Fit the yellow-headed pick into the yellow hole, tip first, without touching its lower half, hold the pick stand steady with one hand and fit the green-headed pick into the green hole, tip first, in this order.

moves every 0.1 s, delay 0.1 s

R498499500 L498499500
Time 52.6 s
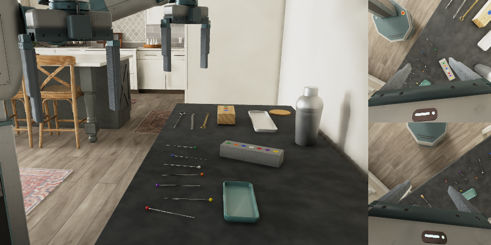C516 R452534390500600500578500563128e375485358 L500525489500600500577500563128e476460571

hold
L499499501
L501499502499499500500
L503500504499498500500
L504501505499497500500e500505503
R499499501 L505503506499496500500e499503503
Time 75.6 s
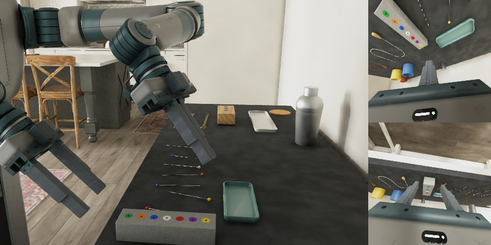C516 R457574384570571493510500600074e341519339 L511555387554577466554500584000e499490490

L497502482487508483500
L497506484488508485500
L497509487490507488500
L497511491492505491500
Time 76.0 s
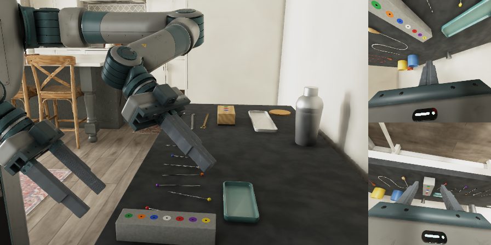C516 R457574384570571493510500600074e341519339 L511556379564556448563500578000e499496490

L497511495
L497509498
hold
L499502500
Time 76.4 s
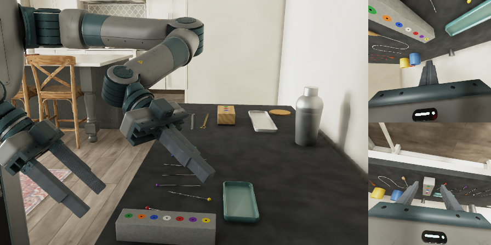C516 R457574384570571493510500600074e341519339 L510559378566550443565500576000e499501490

hold
hold
hold
L498499502501500501528e500494498
L498500504503499503500e500493498
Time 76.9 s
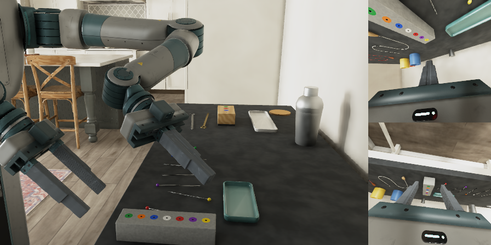C516 R457574384570571493510500600074e341519339 L510560378566550443565500576000e499502490

L499500508506498506500e501489501
L500502512509497510500e501488502
L500502516511496513500e501483502
Re500500500 L500503519513496516500e501481502
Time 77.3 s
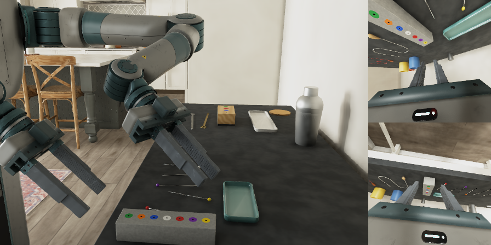C516 R457574384570571493510500600074e341519339 L510561380563557447564500577028e499499491

Re501500500 L499504521514496517500e500481502
L498504521514495518500
L498505521514495519500
L497506521514495519500
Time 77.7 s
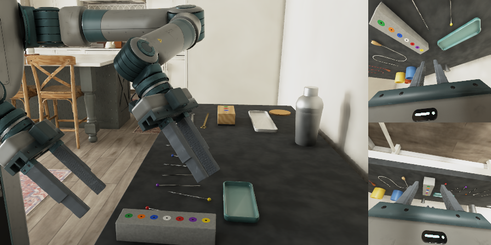C516 R457574384570571493510500600074e341519339 L511563387551577462560500580028e500493492

L497508521514496519500
L496510521513496519500
L496511521513495519500
L496511521513495519500
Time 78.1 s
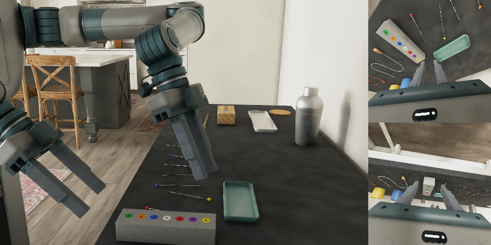C516 R457574384570571493510500600074e342519339 L510566394533592478555500583028e499490493

L496510520513495519500e498502491
L496510521512496520500e498503489
L496509521512495520500
L496509521512495520500
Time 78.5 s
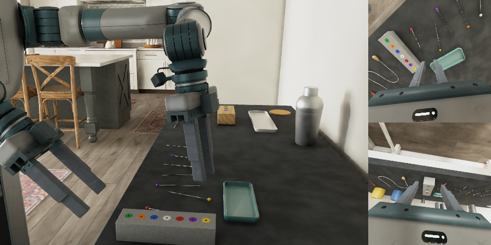C516 R457574384570571493510500600074e341518339 L509570401512599493551500586028e499490491

L496508520511495520500
L496508520511496520500
L496508520510496520500
L495509520510496520500
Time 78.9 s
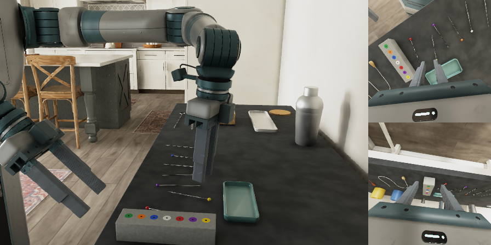C516 R457574384570571493510500600074e342519339 L509573407491599505546500589028e499494487

L495509518509496518500
L495509516508496516500
L496507512506497512500
L497505508505498508500
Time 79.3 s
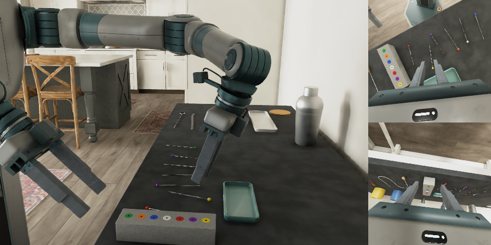C516 R457574384570571493510500600074e341519339 L508576414469594514542500591028e497499483

L498502504503499504500
hold
hold
L499499501500500500500
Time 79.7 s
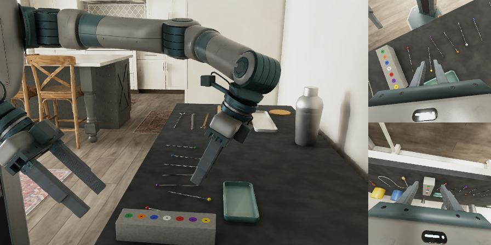C516 R457574384570571493510500600074e341519339 L507578415461590517540500592028e496502480

hold
hold
L498504501
L499510501
L499517501
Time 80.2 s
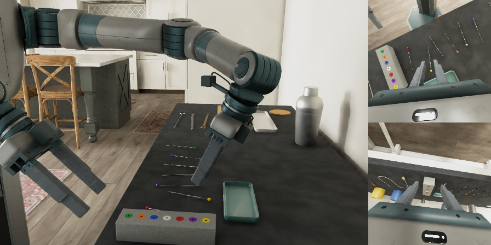C516 R457574384570571493510500600074e341519339 L507578416461590517540500592028e496502480

L499522500e496511489
L499522500
L499519501
L499513501
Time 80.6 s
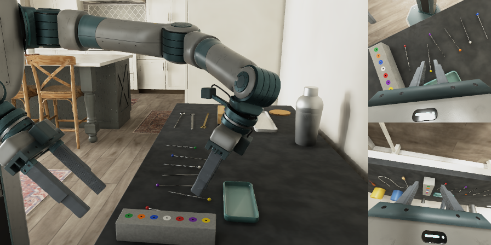C516 R457574384570571493510500600074e341519339 L507585416461590517540500592028e496505478

L498509501
hold
L498502500
hold
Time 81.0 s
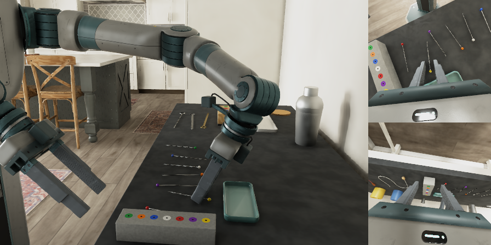C516 R457574384570571493510500600074e342519339 L507589416461590517540500592028e495507478

hold
L498501500500500500472
hold
hold
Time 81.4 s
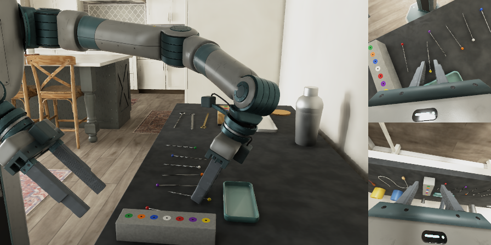C516 R457574384570571493510500600074e342519339 L508589416461590517540500592015e495507478

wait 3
L498495501
L498487501
L498475500
L498466500
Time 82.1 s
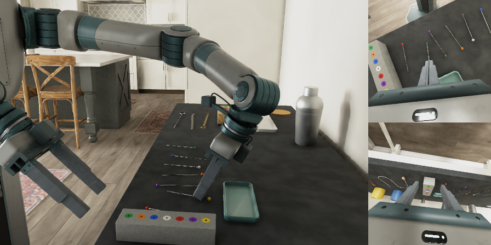C516 R457574384570571493510500600074e341519339 L507588416461590517540500592000e495507478

L499466500
L499472501
L498483501
L498491500
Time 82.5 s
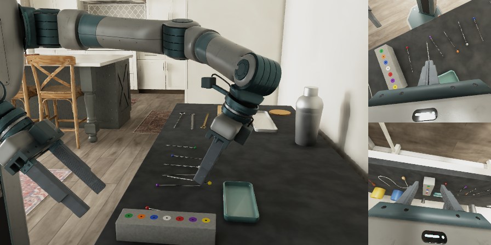C516 R457574384570571493510500600074e341519339 L507579416461591517540500592000e496502480

hold
hold
hold
L499497499499501498500
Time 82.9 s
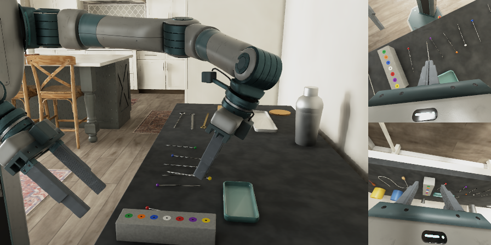C516 R457574384570571493510500600074e342519339 L507576416461590517540500592000e496501480

L499495498498502496500
L500491495496503492500e502488504
L500488492495505489500
L500484488493506485500
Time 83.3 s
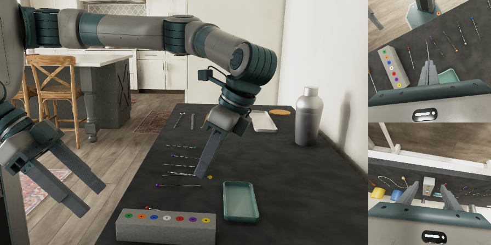C516 R457574384570571493510500600074e341519339 L508575414466593516542500591000e497499481

L500483486491507483500
L501481484489507482500
L501482484489508482500
L501483483488508482500
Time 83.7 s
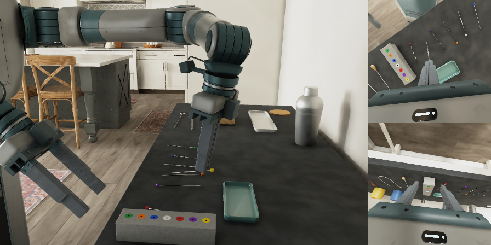C516 R457574384570571493510500600074e341519339 L509569410487599508549500587000e498493486

L501485483488508482500
L500486483488507482500
L500487483488508483500e501490509
L500487482487508483500e501491509
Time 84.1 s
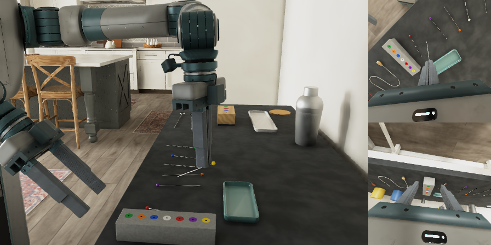C516 R457574384570571493510500600074e341519339 L509565404508600495557500582000e499489492

L499487482486508483500e502496512
L499486482486508484500e502500511
L499486482485508484500e502502512
L499486482485508484500
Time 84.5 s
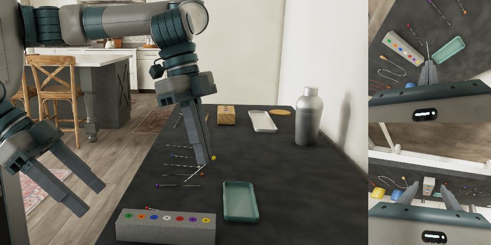C516 R457574384570571493510500600074e341518339 L510561398526594478565500576000e500487496

L498486482485508484500
L498485482485508485500
L497486482484508486500
L497487482484508486500
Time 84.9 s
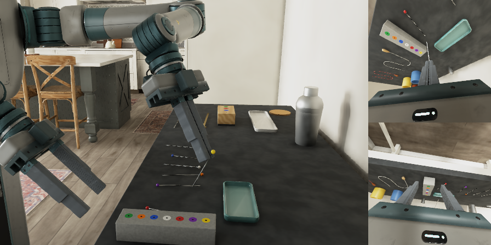C516 R457574384570571493510500600074e341519339 L510556391540582459572500570000e500488501

L497491482483508486500
L497494482483508486500e501519507
L496498482483508487500
L496501484484507488500
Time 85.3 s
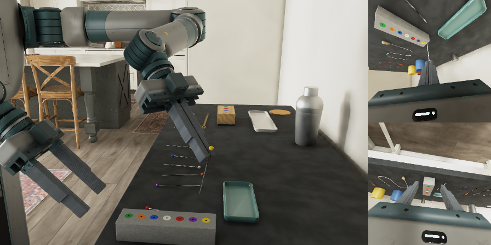C516 R457574384570571493510500600074e341519339 L510554385547565441578500563000e501493505

L496506486485506489500
L496509489488505491500
L497511492491504494500
L497511496
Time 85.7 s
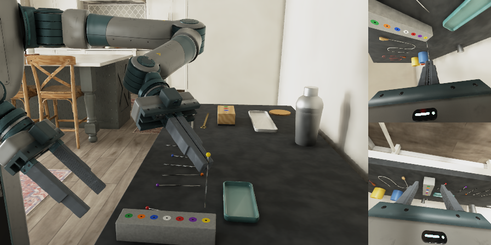C516 R457574384570571493510500600074e341519339 L509556381550550429582500558000e501502507

L498509499
L498505500
hold
L498500500500500499500
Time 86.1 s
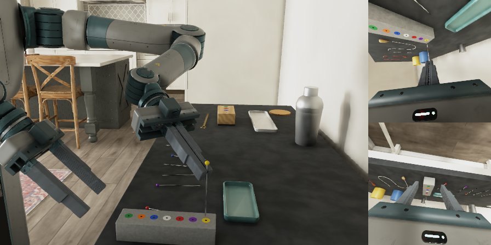C516 R457574384570571493510500600074e341519339 L509559380550546426583501556000e501506508

hold
hold
hold
L499500500
L500502499
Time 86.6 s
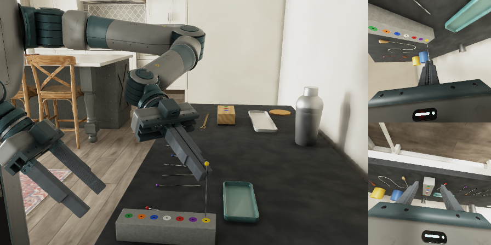C516 R457574384570571493510500600074e341519339 L508559380550546426583500556000e500507507

L500503499
L499503500
L499504500
L498504500
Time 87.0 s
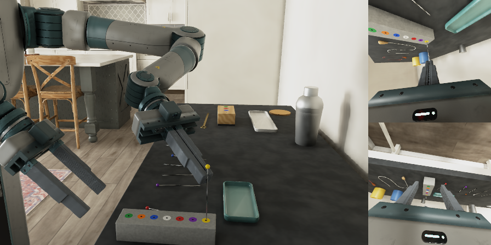C516 R457574384570571493510500600074e341519339 L509561379550546426583500556000e500508507

hold
hold
L499499500
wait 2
L499502501
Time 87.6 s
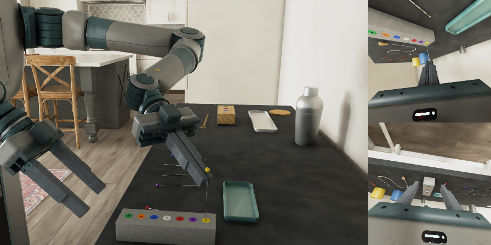C516 R457574384570571493510500600074e341519339 L509562379550546426583500556000e500508507

L499506501e500501498
L499510501
L498511500
L498511500
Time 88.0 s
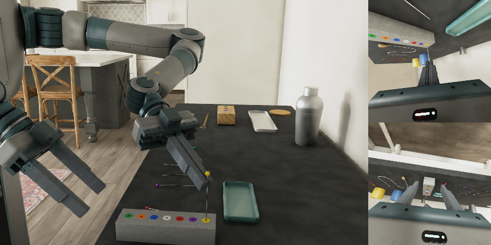C516 R457574384570571493510500600074e341519339 L509564379550546426583500556000e500509507

L499510500
L499507500
L499505501
hold
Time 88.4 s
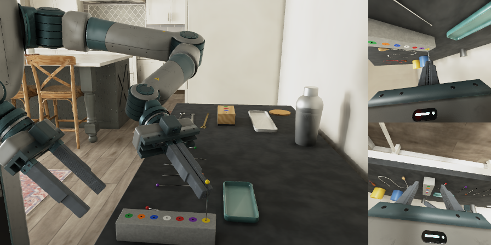C516 R457574384570571493510500600074e342519339 L509568379550546426583500556000e500511506

hold
hold
L499501500500500500528
hold
hold
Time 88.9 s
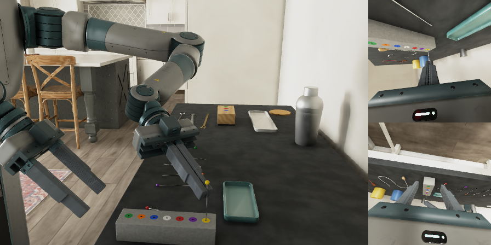C516 R457574384570571493510500600074e342519339 L509568379550545426583500556000e500512506

hold
hold
L498498501
L498498502
L497498503
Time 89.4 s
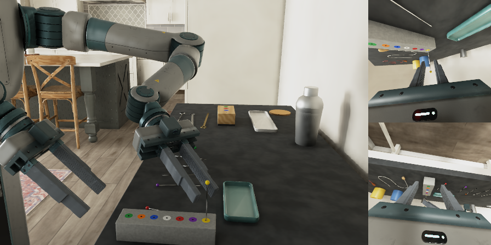C516 R457574384570571493510500600074e342519339 L509569379550545426583500556029e500512506

L494495507501500500500
L490492514
L489488523502499502500
L488486532505498503500e503482520
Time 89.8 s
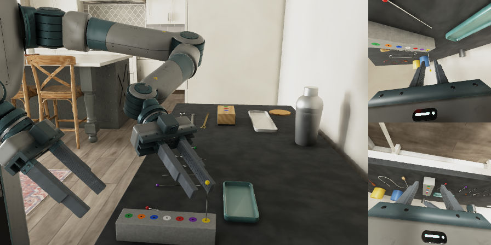C516 R457574384570571493510500600074e341519339 L507567382550546427583500556029e500511508

L491486541508495506500
L494489546512494508500
L497492551515492511500
L500494553516491512500
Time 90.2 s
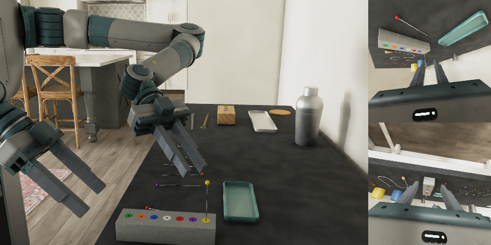C516 R457574384570571493510500600074e341519339 L505564394550554433580500560029e501505516

Re500501500 L500495555517491514500e499473524
L500496555517491514500e499475524
Re500501500 L500497556517491515500e497478525
L499499556516491515500e496484525
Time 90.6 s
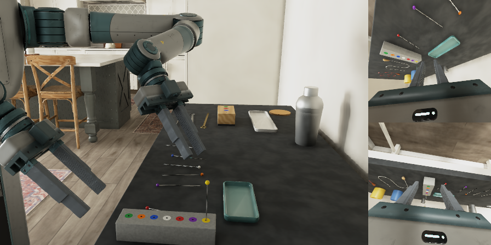C516 R457574384570571493510500600074e341519339 L505562414546575451573500568029e500496525

Re500500500 L498501556515491516500e495487525
L498502555515491516500
L498504556515490517500
L498504555515490517500
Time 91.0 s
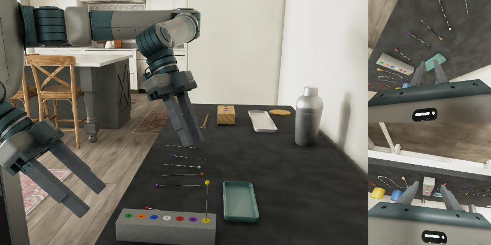C516 R457574384570571493510500600074e341519339 L505563433535589470565500576029e499492535

L498503555514490517500
L497503555513491518500
L497502555513491518500
L497502555513491518500
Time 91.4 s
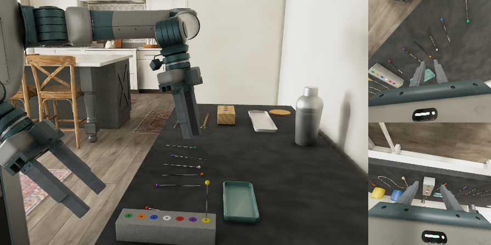C516 R457574384570571493510500600074e341519339 L504565452518598487556500583029e496491544

L497501554512491518500
L496501554511491518500
L496503553511491519500
L496506552510491519500
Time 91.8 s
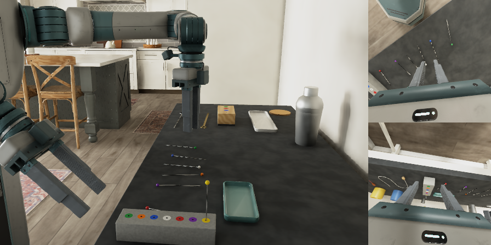C516 R457574384570571493510500600074e341519339 L504566471497600501547500588029e493492553

L496512550510491518500
L496518548509491518500
L496521545508492516500
L497523540506493515500
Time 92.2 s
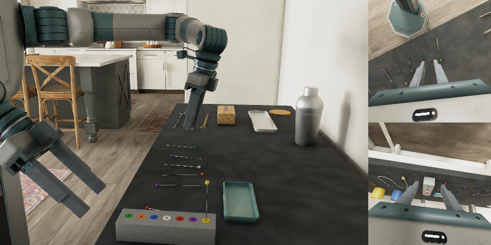C516 R457574384570571493510500600074e341519339 L502570487475596510538500593029e490494559

L497520532505495512500
L497515523504496508500
L498509514503498505500
hold
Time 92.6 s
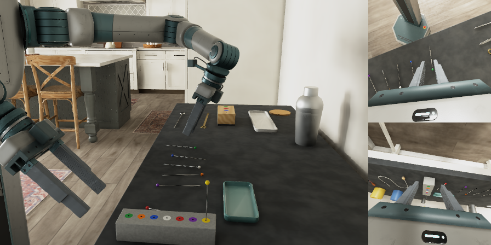C516 R457574384570571493510500600074e341519339 L502577498461591513532500595029e489496562

hold
L498499501
hold
hold
R504502500 L499503500
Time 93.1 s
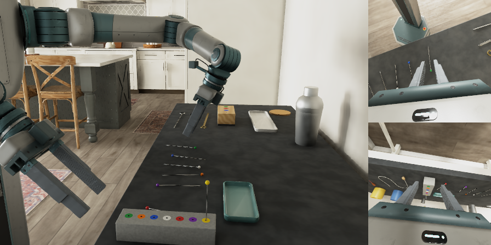C516 R457574384570571493510500600074e341519339 L502578499459590514531499595029e489496562

R510506499 L499508500
R519512498 L499513500
R527517497 L499516500500501500500
R530519497 L499517500
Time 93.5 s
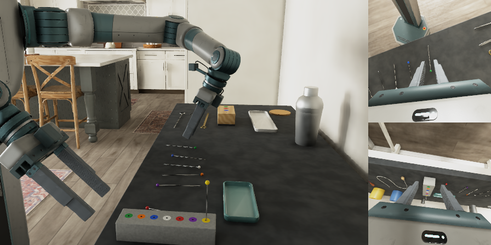C516 R460576384570571493510500600074e343520340 L502580499459590514531499595029e489497561

R530519497 L499517500e504501493
R526515497 L499515500e504500493
R523512498 L499512500
R516508498 L499509500
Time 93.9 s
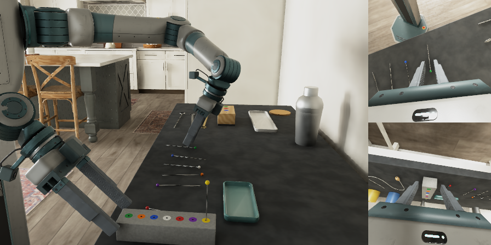C516 R471583383570571493510500600074e351523345 L502587499459590514532499595029e490497560

R511506499 L499506500
R506503499 L498504500
R502501500
hold
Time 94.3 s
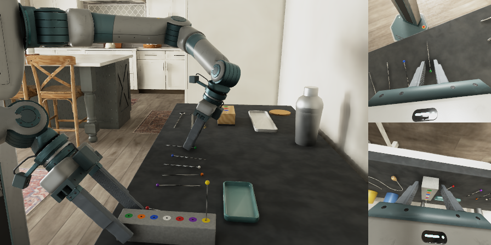C516 R476586382570571493510500600074e354525347 L502589499459590514532500595028e490498559

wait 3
L498501501
hold
R499499499
hold
hold
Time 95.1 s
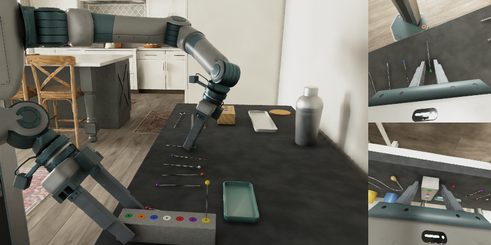C516 R476586382570571493510500600074e354525347 L502589499460590514532500595028e490498559

hold
R499499500500500500460 L498501500500500500472
R499499501500500500460
R499499501500500500460
R499499500500500500460
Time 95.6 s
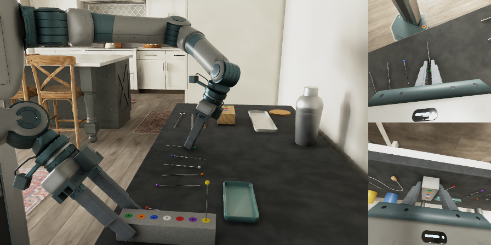C516 R476586382570571493510500600050e354525347 L502589499460590514532500595001e490498559

R499499500500500500490
R499499500500500500490
R499499501500500500490
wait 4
L499494501
L499487501
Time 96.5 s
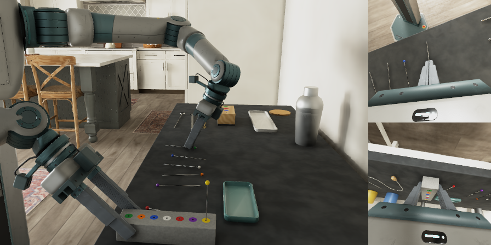C516 R476586382571571493510500599050e354525347 L502589499459590514532500595000e490498559

R499499500500500500500 L499475501
L498467500
L498467500
L498473500
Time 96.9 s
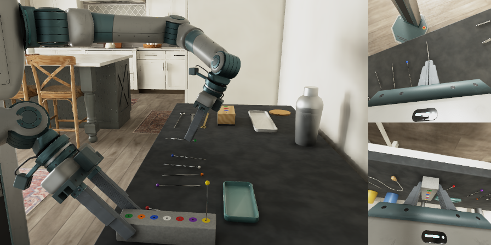C516 R476586382570571493510500599050e354525347 L502581499460590514532500595000e489497561

L499483500
hold
hold
hold
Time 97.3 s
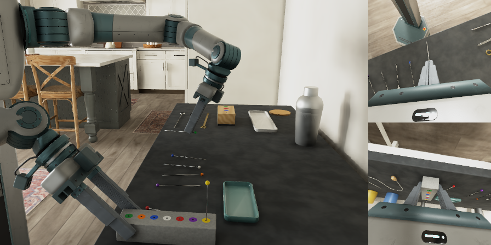C516 R476586382571571493510500600050e354525347 L502576499460590514532500595000e488496562

hold
R498499501 L498497497500502498500
L497496493499504497500
L496493485498508494500
L496491479496511492500
